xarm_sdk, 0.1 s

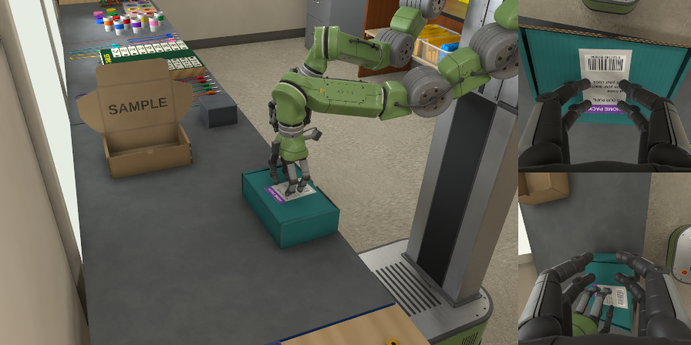R 499 -132 948, 38 -17 -91, -92 3 -39, 30, tips 18 -23 146, 18 23 147, -18 23 146, -18 -23 147. L 548 11 857, 0 0 -100, -9 100 0, 40, tips 18 28 147, 18 -28 147, -18 -28 147, -18 28 147. Base. Camera 1009 888 1534, -33 -77 -55, -92 40 0
right.set_servo_cartesian([498.5, -131.5, 947.5, -156.6, -8.1, -95.3])
right.set_gripper_position(205)
right.move_thumb(18.4, -23.0, 146.4)
right.move_index(18.4, 23.4, 146.5)
right.move_middle(-18.4, 22.9, 146.3)
right.move_ring(-18.4, -22.8, 146.6)
left.set_servo_cartesian([547.6, 11.1, 856.7, 180.0, 0.2, -174.9])
left.set_gripper_position(270)
left.move_thumb(18.5, 27.7, 146.5)
left.move_index(18.4, -28.4, 146.7)
left.move_middle(-18.4, -28.3, 147.0)
left.move_ring(-18.4, 28.3, 146.7)
base.move(0.0, 0.0, 0.0)

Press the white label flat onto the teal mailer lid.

right.set_servo_cartesian([497.7, -131.4, 948.5, -156.5, -8.2, -95.3])
right.set_gripper_position(208)
right.move_thumb(18.4, -22.5, 145.9)
right.move_index(18.4, 23.3, 146.6)
right.move_middle(-18.4, 22.3, 146.7)
right.move_ring(-18.4, -22.8, 146.7)
left.set_servo_cartesian([524.6, 9.5, 857.6, 180.0, -0.1, -175.0])
left.set_gripper_position(268)
left.move_thumb(18.5, 27.5, 146.5)
left.move_index(18.4, -27.6, 146.7)
left.move_middle(-18.4, -28.2, 147.0)
left.move_ring(-18.4, 27.6, 146.1)
base.move(0.0, -0.1, 0.0)
